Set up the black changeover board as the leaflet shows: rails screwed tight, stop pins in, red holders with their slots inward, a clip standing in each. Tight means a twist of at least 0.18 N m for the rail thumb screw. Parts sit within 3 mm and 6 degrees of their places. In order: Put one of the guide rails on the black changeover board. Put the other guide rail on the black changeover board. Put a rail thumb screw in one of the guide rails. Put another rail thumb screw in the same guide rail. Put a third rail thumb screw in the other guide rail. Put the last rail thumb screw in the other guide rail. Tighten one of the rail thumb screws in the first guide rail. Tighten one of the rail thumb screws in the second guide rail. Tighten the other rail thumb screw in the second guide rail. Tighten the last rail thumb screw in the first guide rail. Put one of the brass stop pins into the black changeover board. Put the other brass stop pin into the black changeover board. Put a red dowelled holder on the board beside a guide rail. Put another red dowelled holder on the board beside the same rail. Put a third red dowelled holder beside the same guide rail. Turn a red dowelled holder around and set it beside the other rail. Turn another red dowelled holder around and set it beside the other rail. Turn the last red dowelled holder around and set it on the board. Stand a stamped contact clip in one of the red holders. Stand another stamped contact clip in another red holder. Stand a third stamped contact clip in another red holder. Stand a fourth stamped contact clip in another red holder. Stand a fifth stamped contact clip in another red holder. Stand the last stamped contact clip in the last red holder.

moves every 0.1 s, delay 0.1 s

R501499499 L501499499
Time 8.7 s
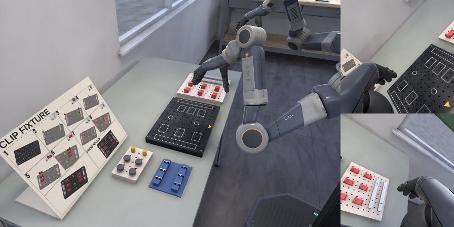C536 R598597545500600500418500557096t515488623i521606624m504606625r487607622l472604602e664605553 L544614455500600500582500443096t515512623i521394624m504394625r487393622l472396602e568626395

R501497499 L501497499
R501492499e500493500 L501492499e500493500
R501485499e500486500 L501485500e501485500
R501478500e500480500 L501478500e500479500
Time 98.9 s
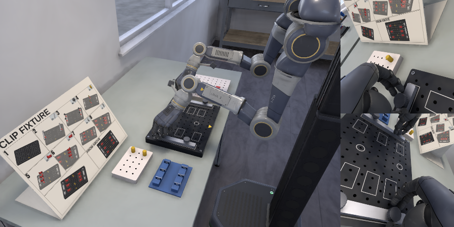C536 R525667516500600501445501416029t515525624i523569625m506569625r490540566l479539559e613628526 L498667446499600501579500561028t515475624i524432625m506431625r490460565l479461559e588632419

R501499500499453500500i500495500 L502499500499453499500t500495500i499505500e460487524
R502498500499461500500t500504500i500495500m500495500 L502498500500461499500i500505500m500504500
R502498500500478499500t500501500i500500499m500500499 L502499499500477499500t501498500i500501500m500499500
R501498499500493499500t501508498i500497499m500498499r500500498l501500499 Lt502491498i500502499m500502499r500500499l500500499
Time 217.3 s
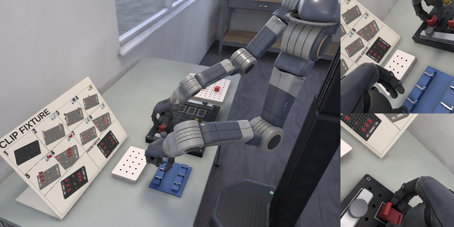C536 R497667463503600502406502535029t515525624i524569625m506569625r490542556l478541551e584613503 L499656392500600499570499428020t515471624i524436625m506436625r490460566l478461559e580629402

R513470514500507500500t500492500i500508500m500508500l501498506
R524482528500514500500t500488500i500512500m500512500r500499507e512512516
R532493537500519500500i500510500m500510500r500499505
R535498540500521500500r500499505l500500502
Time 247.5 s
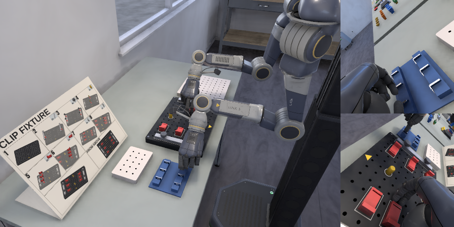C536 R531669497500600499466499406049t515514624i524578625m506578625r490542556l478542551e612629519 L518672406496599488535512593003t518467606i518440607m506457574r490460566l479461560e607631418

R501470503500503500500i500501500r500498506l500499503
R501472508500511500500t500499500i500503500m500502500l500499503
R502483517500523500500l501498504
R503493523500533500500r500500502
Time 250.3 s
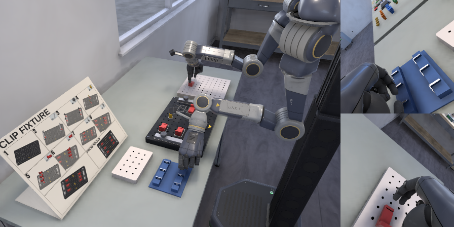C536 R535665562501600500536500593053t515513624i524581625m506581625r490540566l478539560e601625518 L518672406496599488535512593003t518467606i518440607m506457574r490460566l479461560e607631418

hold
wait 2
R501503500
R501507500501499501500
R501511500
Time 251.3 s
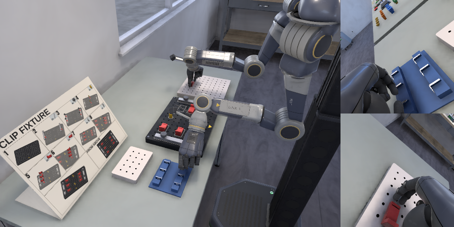C536 R535672562500600501535499594053t515513624i524581625m506581625r490540566l478539560e603626518 L518672406496599488535512593003t518467606i518440607m506457574r490460566l479461560e607631418

hold
Rt500505500i500496500m500496500
R501500500i500495500m500495500
Rt500505500m500495500
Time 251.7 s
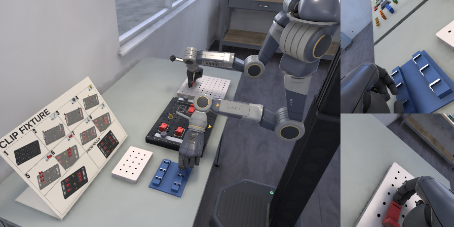C536 R536672562500600501535499594049t515515624i524579625m506579625r490540566l478539560e603626518 L518672406496599488535512593003t518467606i518440607m506457574r490460566l479461560e607631418

Rt500504500i500496500m500495500
Rt500504500i500496500m500495500
Rt500499500i500496500m500495500
Rt500504500i500499500m500498499
Rt501513498i499496499m500495498r500500497l501501498
Rt501522496i499492499m500492497
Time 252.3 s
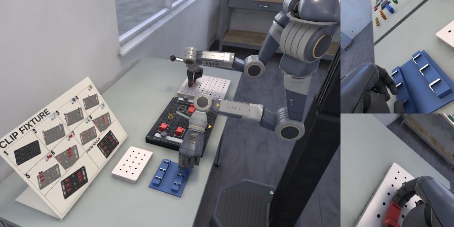C536 R536672563500600501535499594043t515517624i524574625m506574625r490540566l478539560e603626518 L518672406496599488535512593003t518467606i518440607m506457574r490460566l479461560e607631418

R501499499t501522495i499491498m500491497r500500497l501500497
R501494500t501522495i499489498m500489497r500500497l501500498
R501487500m500488497l500500498
R501476500r500500497l500500498
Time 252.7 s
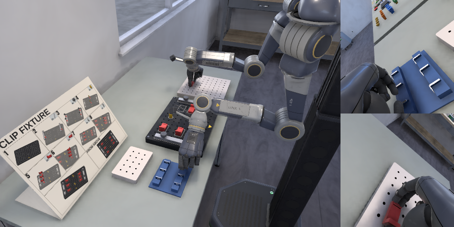C536 R536671562500600501535500594040t515519624i523574625m506574625r490540563l479539557e603626518 L518672406496599488535512593003t518467606i518440607m506457574r490460566l479461560e607631418

R500469498500498500500r500500497l500500498
R498469492500489500500
R497474486500479500500r500501497l500501498
R496486480500470500500
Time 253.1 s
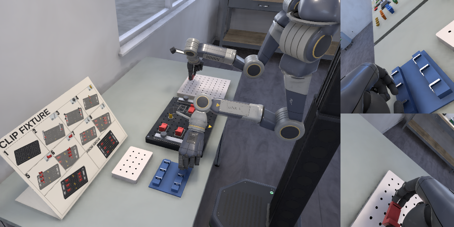C536 R535659561500600501528500596040t515519624i523574625m507574625r490540559l479540554e603626518 L518672406496599488535512593003t518467606i518440607m506457574r490460566l479461560e607631418

R495496475500464500500
R494499474500462500500t502521495r500501499l500501498
R494499474499462500500
R494500474499461500500
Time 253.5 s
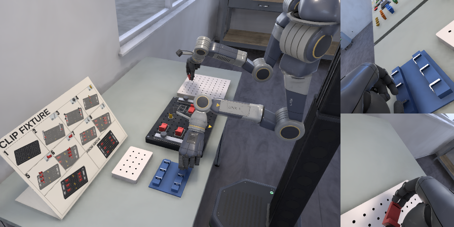C536 R532655549500600500470500595040t515519624i523574625m507574625r490541557l478541552e616630516 L518671406496599488535512593003t518467606i518440607m506457574r490460566l479461560e607631418

R494500474500461500500m499489497r500501499
R494500474500462500500
R495500474500462500500
R495500474499461501500
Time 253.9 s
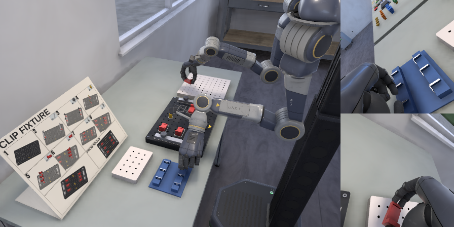C536 R529656538501600500421501562040t516519624i523574625m506574625r490542556l478541551e624632516 L518672406496599488535512593003t518467606i518440607m506457574r490460566l479461560e607631418

R494499474499461501500
R494499474500461500500
R494500474500461500500
R494500474499461500500
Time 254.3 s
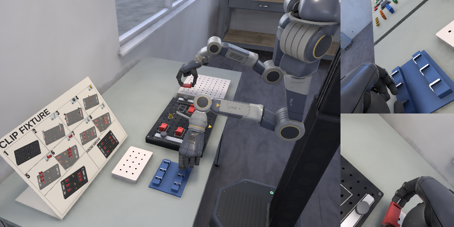C536 R526656527501600500401501514040t516519624i523574625m506574625r490542556l478541551e624632517 L518672406496599488535512593003t518467606i518440607m506457574r490460566l479461560e607631418

R494499474499461500500
R494499474500461500500
R494500474500461500500
R494500474499462500500
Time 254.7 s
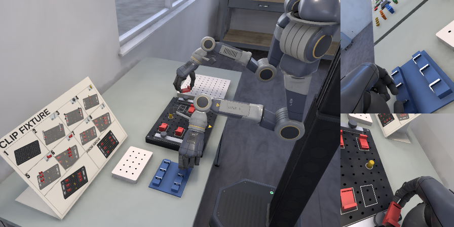C536 R523656514501600500414501449040t516519624i523574625m506574625r490542556l478541551e613629521 L518672406496599488535512593003t518467606i518440607m506457574r490460566l479461560e607631418

R495500475499463500500
R496502477500466500500
R496506481500472500500
R498516488500482500500
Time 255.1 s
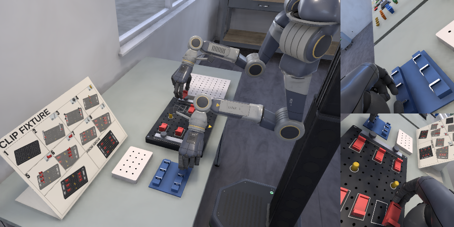C536 R520656505501600500448501414040t516519624i523574625m506574625r490542556l478541551e604626523 L518672406496599488535512593003t518467606i518440607m506457574r490460566l479461560e607631418

R500523494499491501500
R501522498
R502516500
R502508500500500500500
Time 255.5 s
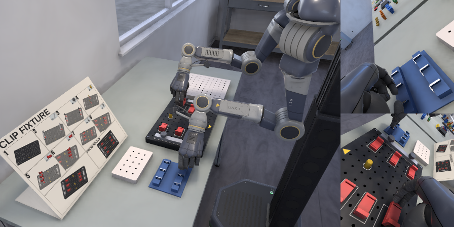C536 R519666501500600500465500406040t516519624i523574625m506574625r490542556l478541551e601624524 L518672406496599488535512593003t518467606i518440607m506457574r490460566l479461560e607631418

R501502500
hold
hold
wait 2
Rt500521495i500489498r499501499
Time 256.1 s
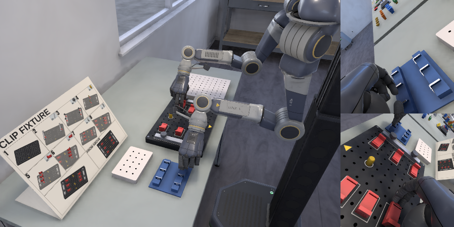C536 R519667501501600500465500406040t516519624i523574625m506574625r490542556l478541551e601624524 L518672406496599488535512593003t518467606i518440607m506457574r490460566l479461560e607631418

R501499500
hold
hold
R502500500501500501500
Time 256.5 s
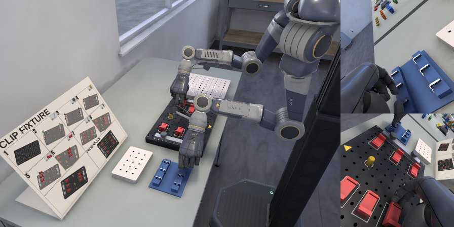C536 R519667501501600500465500406040t514519624i524574625m506574625r489543556l478542551e601624524 L518672406496599488535512593003t518467606i518440607m506457574r490460566l479461560e607631418

R503501501
R502502501
R501503500
R501504500
